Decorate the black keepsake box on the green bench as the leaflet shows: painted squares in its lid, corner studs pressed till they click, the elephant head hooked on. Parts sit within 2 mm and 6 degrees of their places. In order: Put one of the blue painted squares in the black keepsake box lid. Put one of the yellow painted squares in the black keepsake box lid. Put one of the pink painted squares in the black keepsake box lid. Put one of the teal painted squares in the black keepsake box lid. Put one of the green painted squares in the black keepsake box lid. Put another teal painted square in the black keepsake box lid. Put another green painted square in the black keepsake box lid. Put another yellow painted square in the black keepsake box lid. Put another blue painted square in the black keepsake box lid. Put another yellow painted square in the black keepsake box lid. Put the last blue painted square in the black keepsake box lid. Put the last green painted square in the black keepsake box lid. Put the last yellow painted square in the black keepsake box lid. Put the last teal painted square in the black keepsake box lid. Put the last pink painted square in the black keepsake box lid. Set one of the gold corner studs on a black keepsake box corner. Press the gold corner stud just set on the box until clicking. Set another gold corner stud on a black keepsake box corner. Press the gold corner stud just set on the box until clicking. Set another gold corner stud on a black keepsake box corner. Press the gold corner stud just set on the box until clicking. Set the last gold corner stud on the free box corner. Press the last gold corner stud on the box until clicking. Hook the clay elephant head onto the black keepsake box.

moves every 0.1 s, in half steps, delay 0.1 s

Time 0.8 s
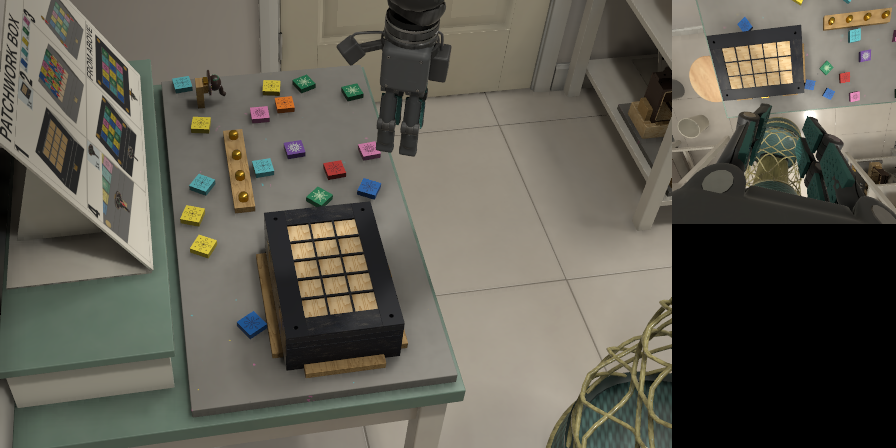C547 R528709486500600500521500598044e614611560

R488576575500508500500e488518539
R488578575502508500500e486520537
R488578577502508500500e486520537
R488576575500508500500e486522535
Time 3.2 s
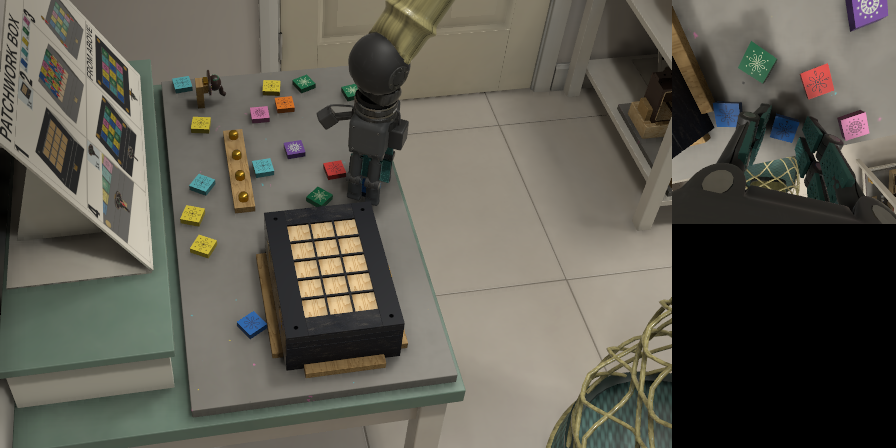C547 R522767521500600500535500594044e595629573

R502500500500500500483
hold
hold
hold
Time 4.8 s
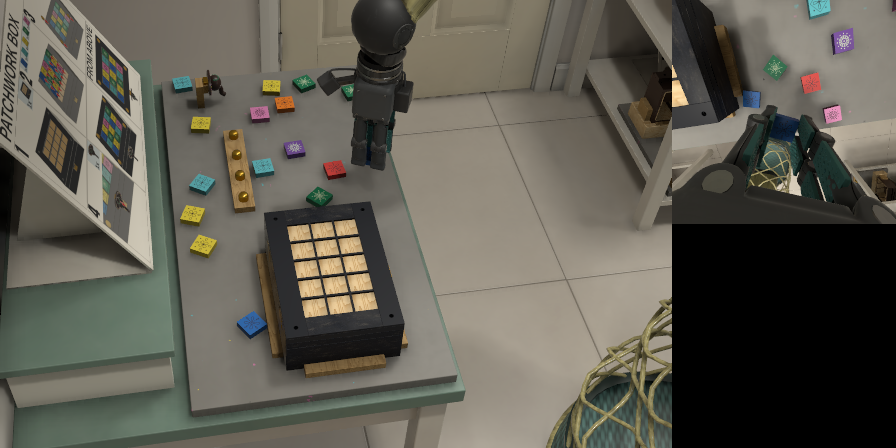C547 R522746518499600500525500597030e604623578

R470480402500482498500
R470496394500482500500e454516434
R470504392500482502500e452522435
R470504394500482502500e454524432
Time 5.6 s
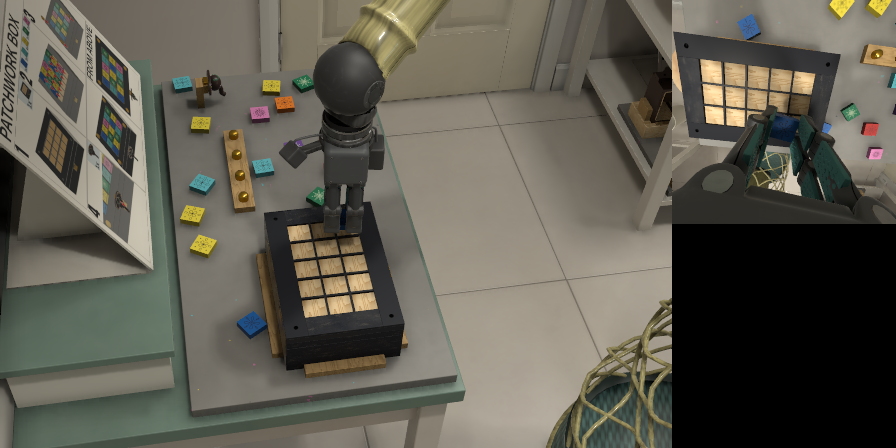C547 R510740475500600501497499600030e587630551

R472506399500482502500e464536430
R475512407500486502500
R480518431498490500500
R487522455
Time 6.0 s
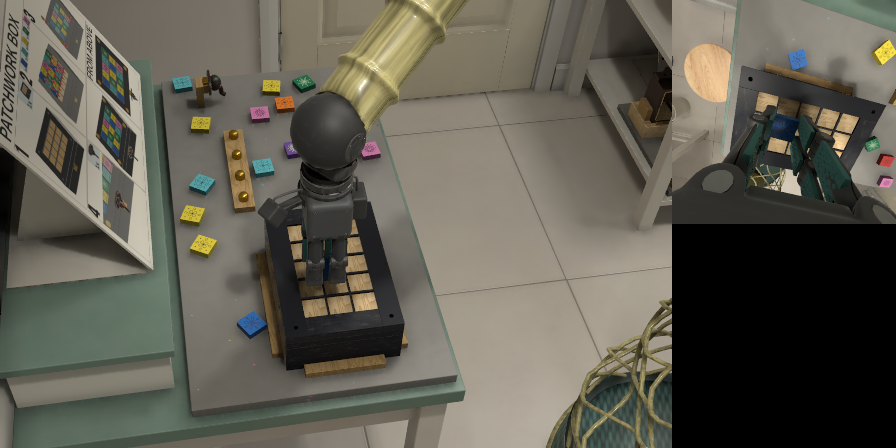C547 R504742454500600501484499599030e579638535

R495516480
R500506494500500502500
hold
hold
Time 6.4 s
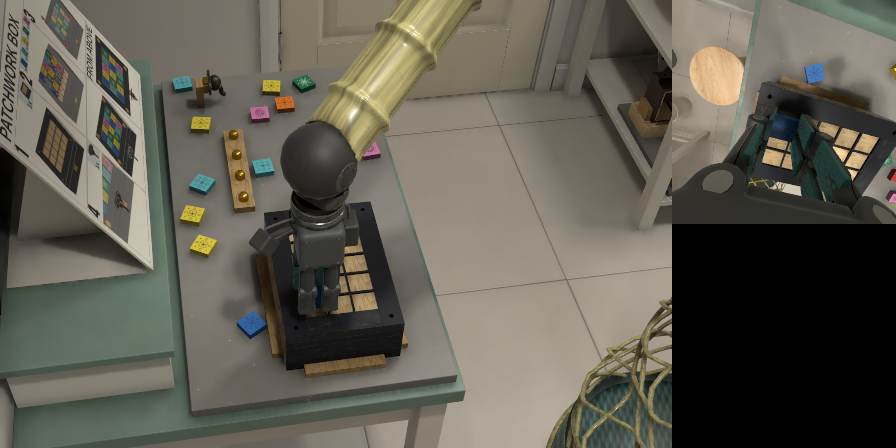C547 R502745448500600500482500598030e577641530

R498510502498500500500
R498520502
R498518502
R500510500
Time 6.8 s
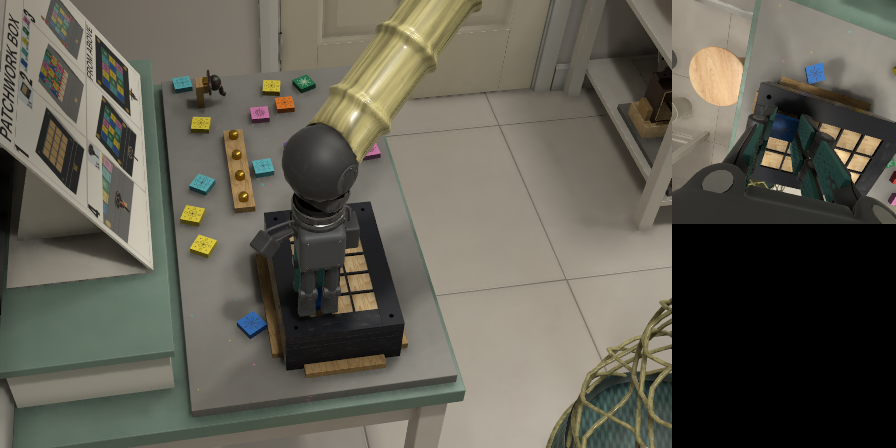C547 R502747448499600500482500598030e577642530

R502504500
hold
hold
R500500500500500500510
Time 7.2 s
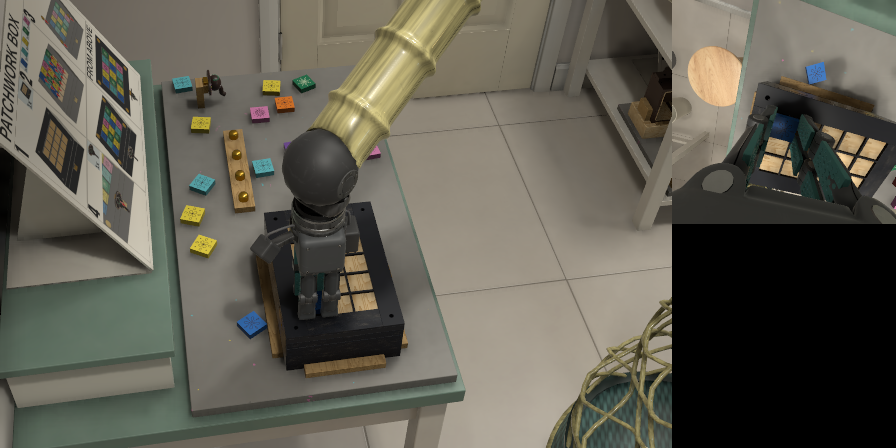C547 R502748448499600500482500598030e576642530

R500500500500500500507
hold
hold
hold
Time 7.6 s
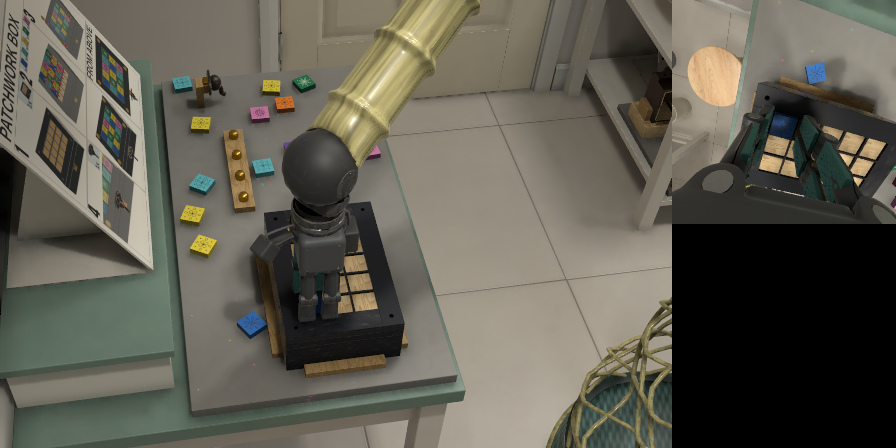C547 R502748448499600500482500598037e576642530

hold
R500488500
R496476504500502500507e503496510
R475474523500510500500
R451482549500520500500
R432498568500526500500
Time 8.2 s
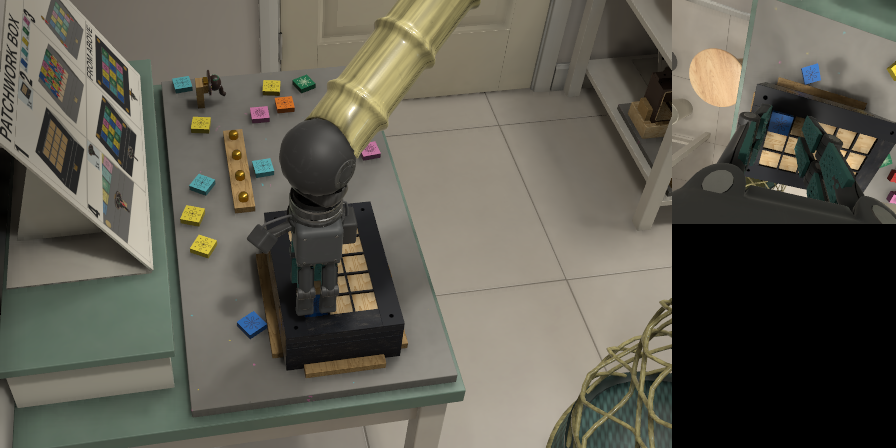C547 R500744450499600500485500599044e577641532

R424508574500528500500e479528525
R422512576500530500500
R420512579500530500500
R422512576500530500500
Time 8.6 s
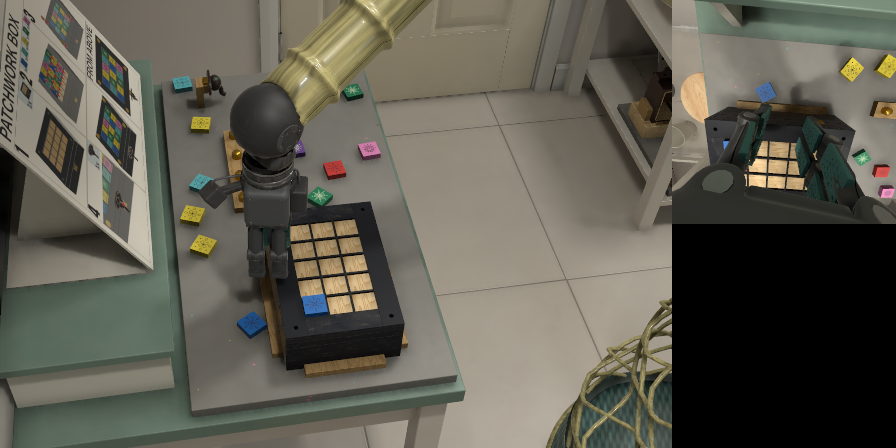C547 R484745466500600499506501600044e573647536

R422514574500530502500e475540515
R428524572502528502500e473546514
R435532564502526500500
R456540543500518500500
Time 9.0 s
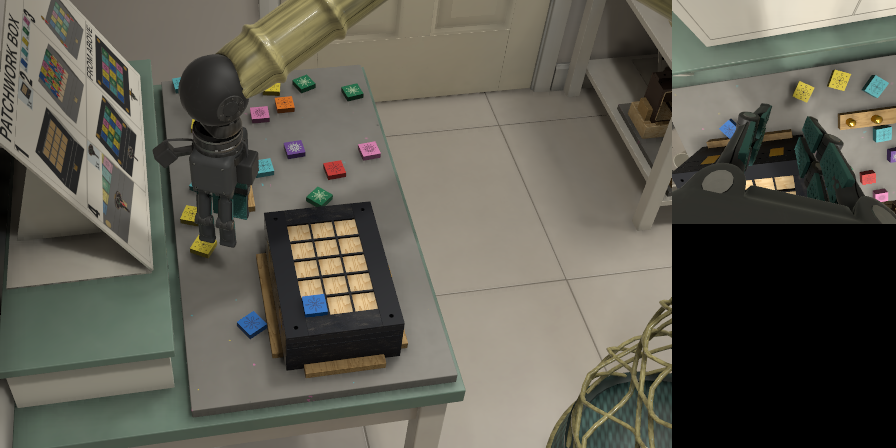C547 R468749482500600499527501596044e567656540

R475542523500510502500
R491528511
hold
hold
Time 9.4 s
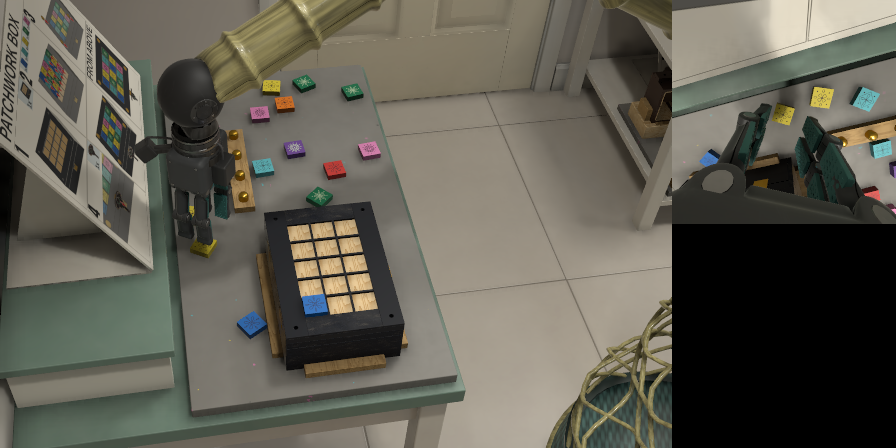C547 R461756489500600499536501593044e564663540

hold
hold
hold
R502526498
R502552496
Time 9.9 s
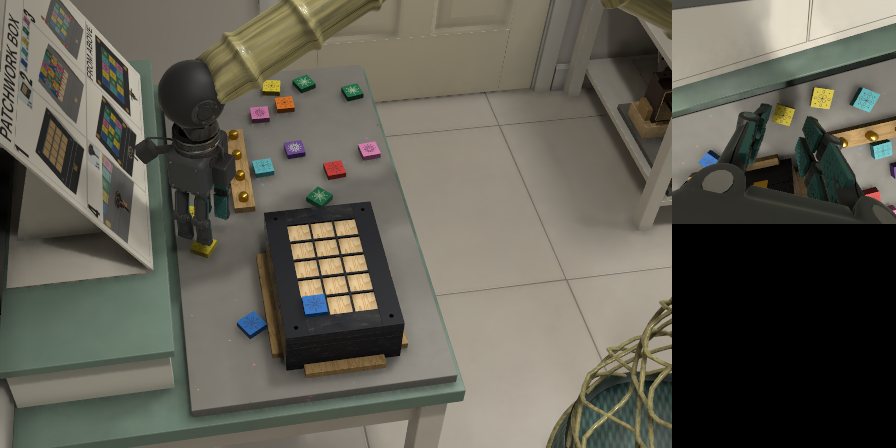C547 R461756489500600500536501593044e564662540

R500554496
R500536498
R502518500
R500510500
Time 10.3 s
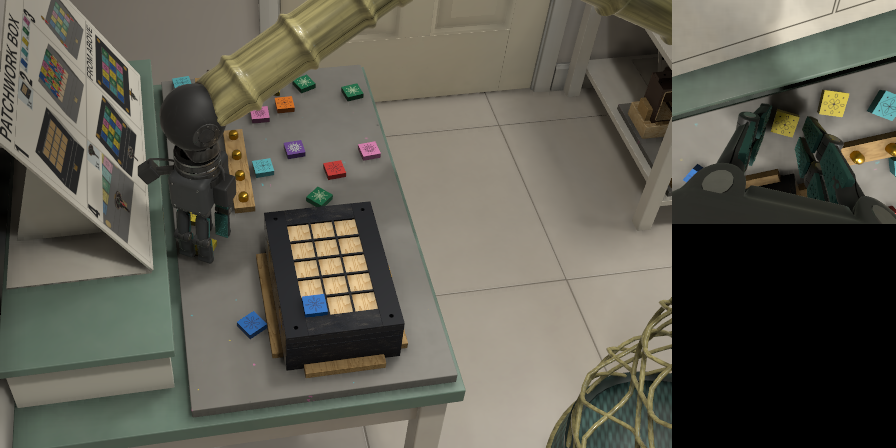C547 R461766488500600500536500593044e562666539

R500506500
hold
hold
R500498500500500500483
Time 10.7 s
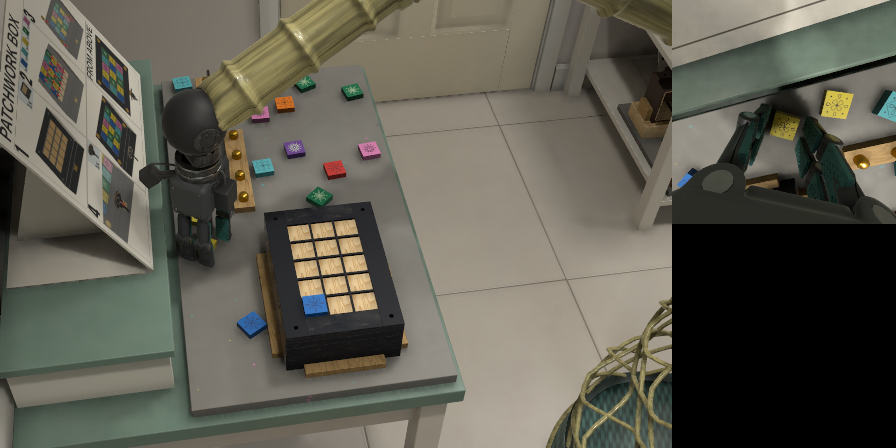C547 R461768488500600500536500593044e561667539

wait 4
R500500500500500500496
hold
hold
R500488500
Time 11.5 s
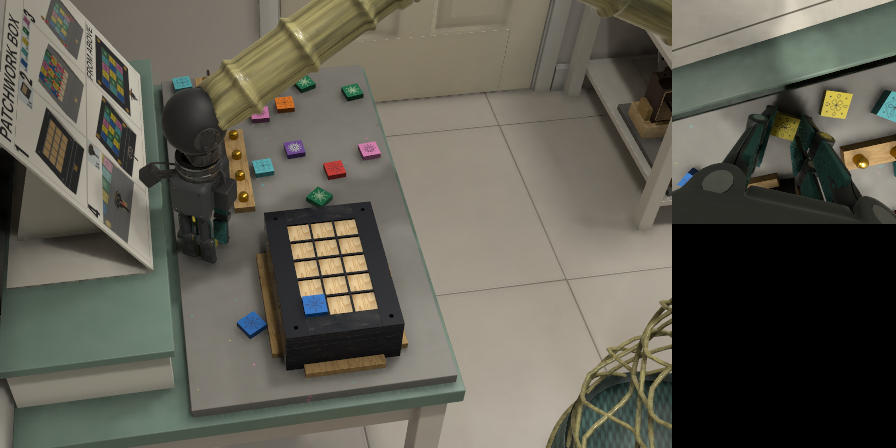C547 R461768488500600500536501593030e561667539

R502472498500498500500
R508444494500490500500e511476509
R515424487500480500500e517464511
R537420474500474500500e526448507
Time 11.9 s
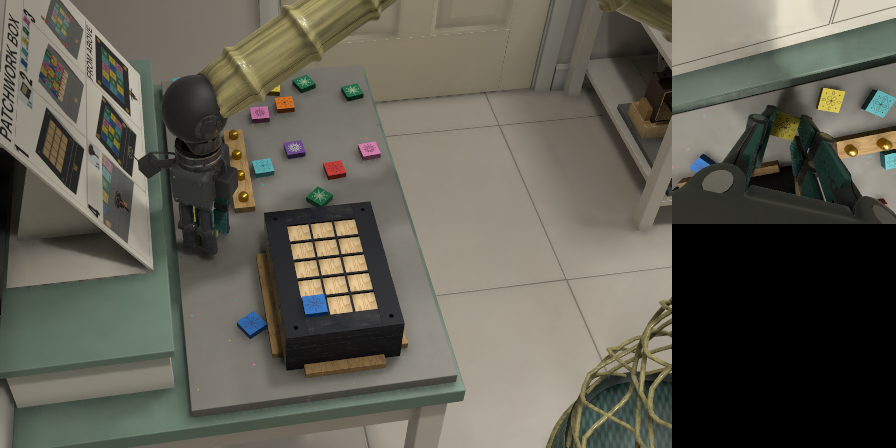C547 R462759487499600500531501595030e563664540

R558432455502472500500e532442502
R575452442502472500500
R583470435500472498500
R586482433498472498500
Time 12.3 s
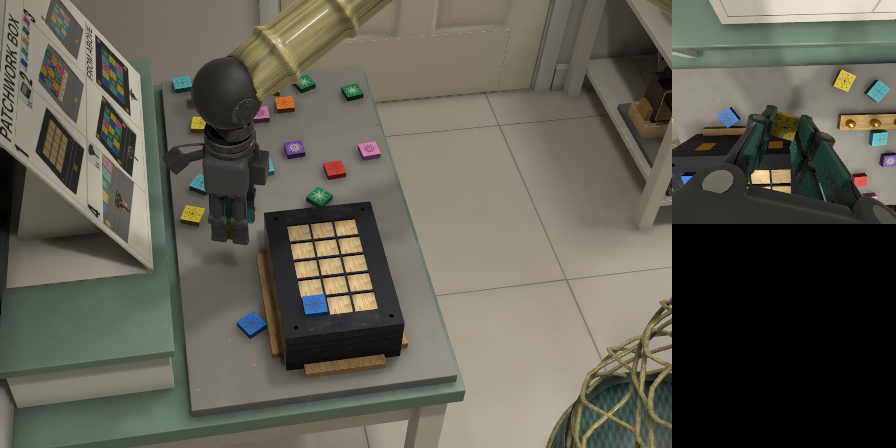C547 R475747477499600500511500599030e569652541

R586484433500472498500e526462495
R586486433500472498500
R579492437500474498500
R563504450500480498500
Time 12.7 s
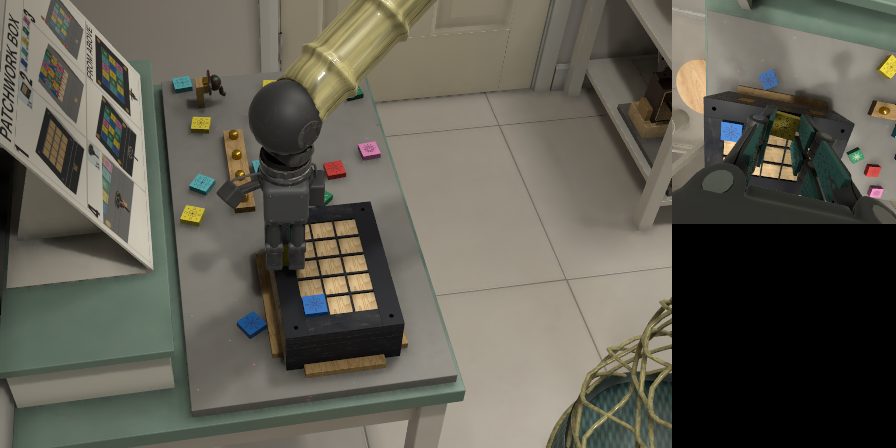C547 R493743463499600500490500599030e576642539

R544516465500488498500
R521520481
R508518494
R502514500
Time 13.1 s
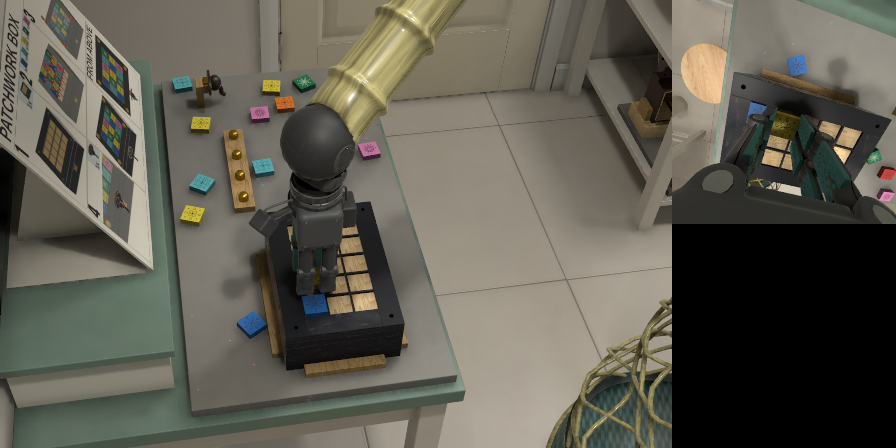C547 R501746456500600500482500598030e578640536

R500508500
R500504500
hold
hold
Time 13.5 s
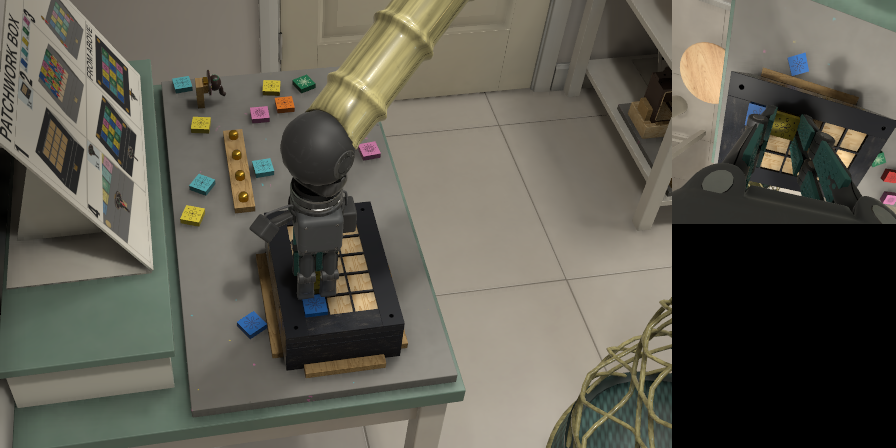C547 R501748456500600500482500598030e577640535

hold
R500500500500500500510
R500500500500500500507
hold
hold
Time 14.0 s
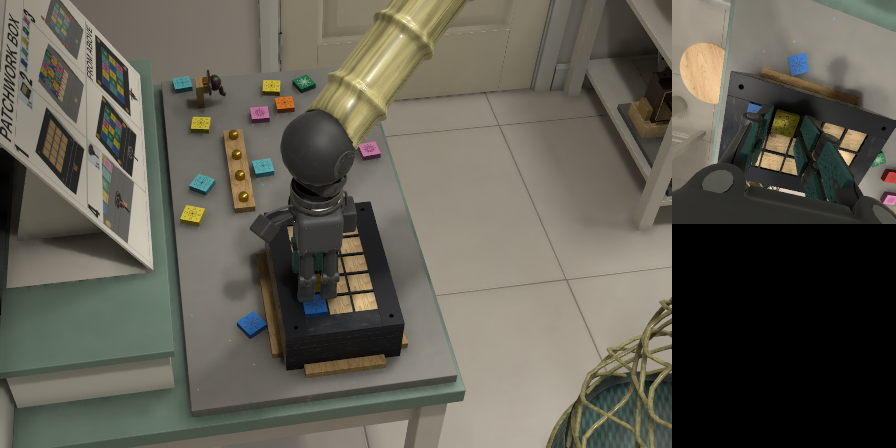C547 R501748457500600500482500598040e577640535

hold
hold
R500488500e500500508
R502474504500500500507
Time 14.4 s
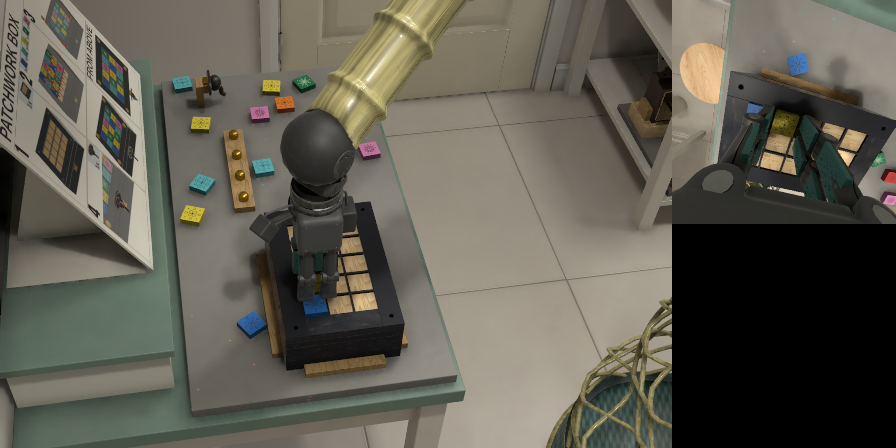C547 R501747456500600500482500598037e577640536

R508462528500498500500
R515460555
R521478585498496500500e526474575
R524500603e525482589
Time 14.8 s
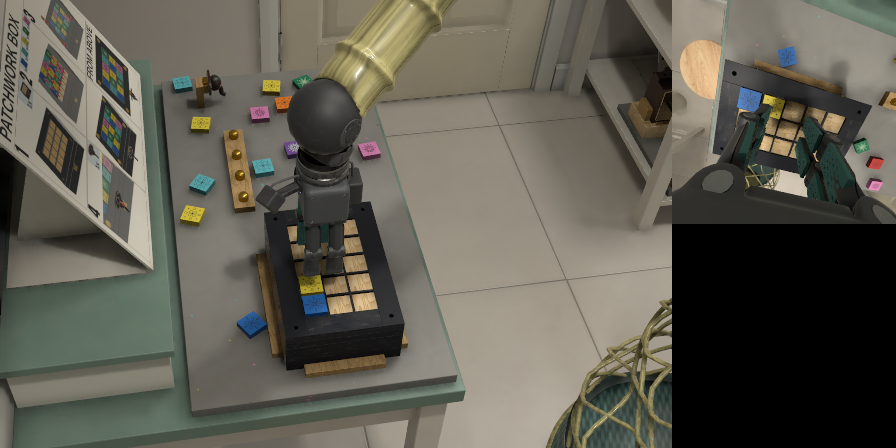C547 R503741465499600500481500598044e581636542

R526514609500496498500e525488589
R528516609e529490587
R528516607502496500500e531492584
R526518609502496500500e531494582
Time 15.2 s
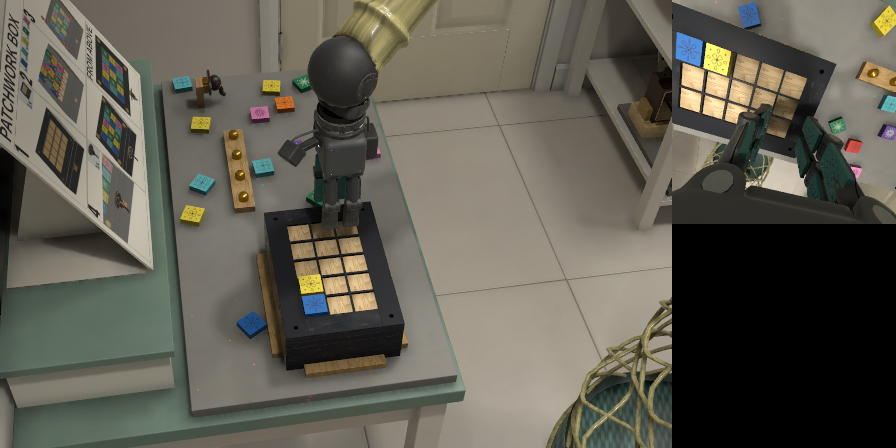C547 R509743488499600499478500598044e587633561

R526518609500496500500e533496582
R528518609500496498500e537500582
R528516609502496500500e539504580
R526516607502496500500
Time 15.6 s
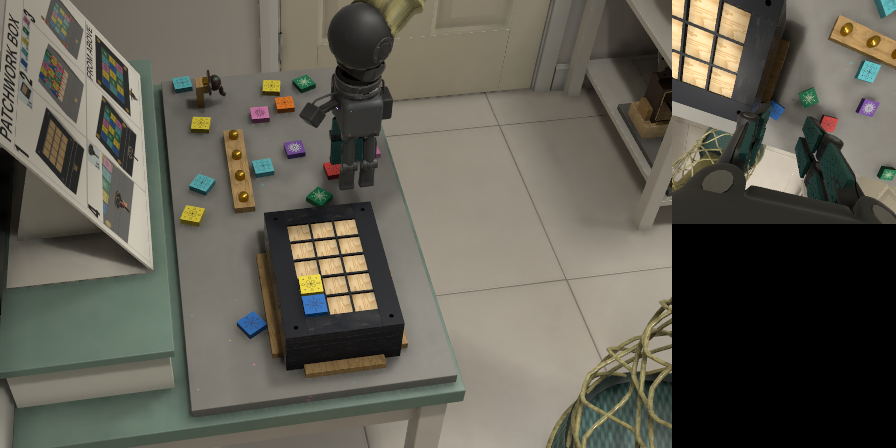C547 R515747511499600499475501597044e594632579

R526518607500496500500
R526522605500496498500e538512574
R523536593502496498500e528520565
R518554577502496500500e513524549
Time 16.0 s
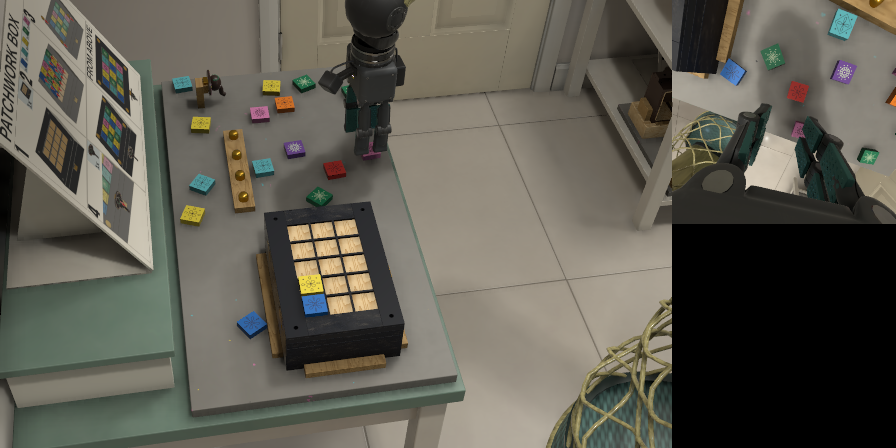C547 R521752534499600499472501596044e603634596

R513560547e497522526
R505548520e488518509
R502528504e490510499
hold
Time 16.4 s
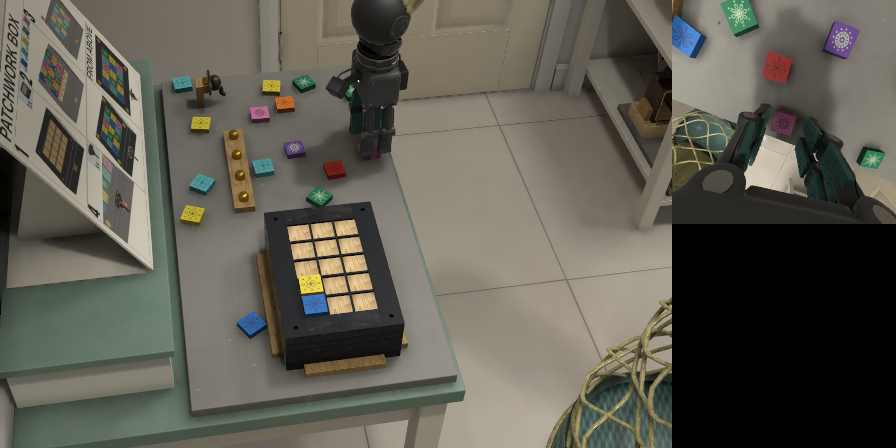C547 R523763543499600499471500596044e604639603

hold
hold
hold
hold
R500512498
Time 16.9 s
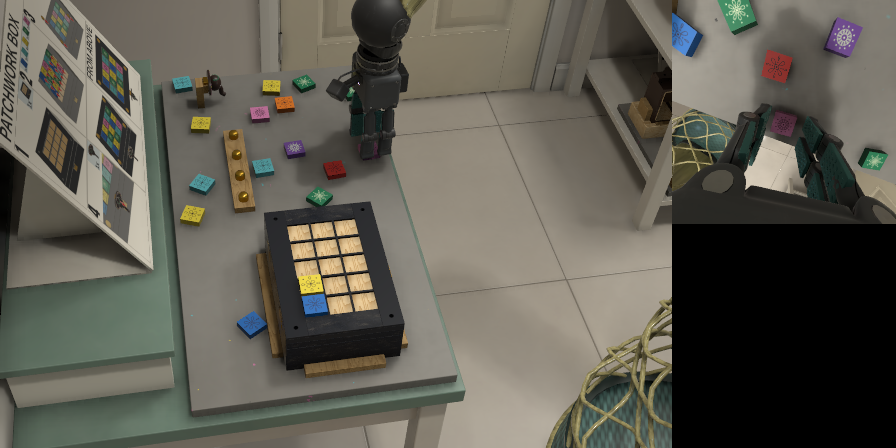C547 R523764543499600500471500596044e603639603

R500522498
R500522498500498500500
R500512500
R500504500500500500500
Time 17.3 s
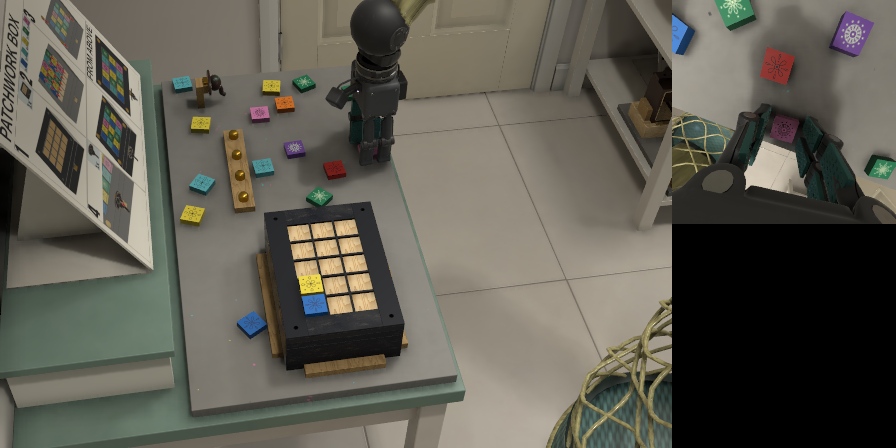C547 R523767543499600500470500595044e602640602

hold
hold
R500498500500500500483
hold
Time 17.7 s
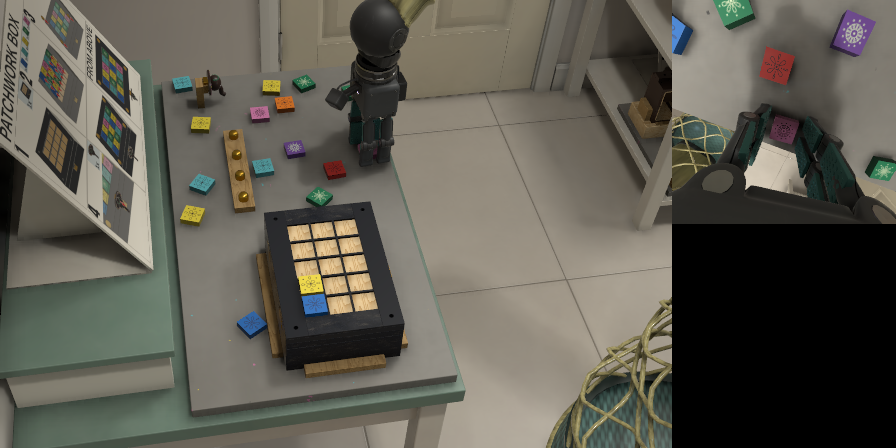C547 R523768543499600500470500596044e601641602

hold
hold
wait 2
R502488500500500500496
R500476494
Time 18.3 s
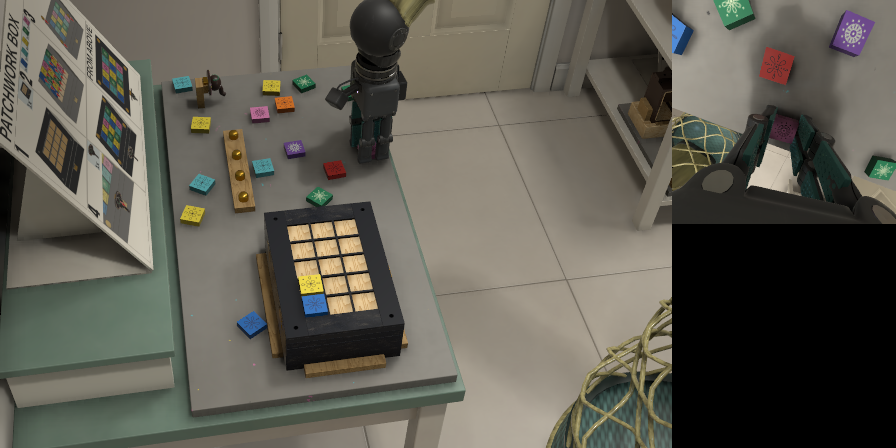C547 R523768543499600499470500596030e601641602

R492462472500502500500
R483456445e488484467
R476458421502502500500e477486451
R473462411500504500500
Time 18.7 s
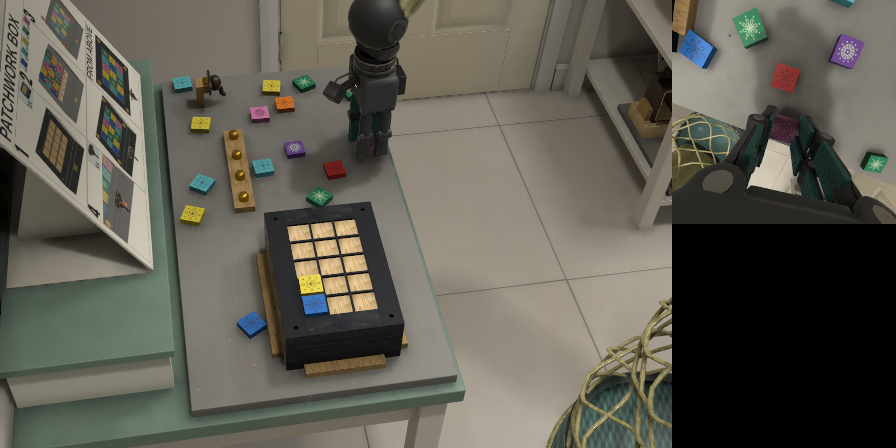C547 R521760537499600499471500596030e602638599

R473466407500504500500
R471466405500504500500e466490432
R471468403500504500500e466494434
R471468405498504500500e470496434
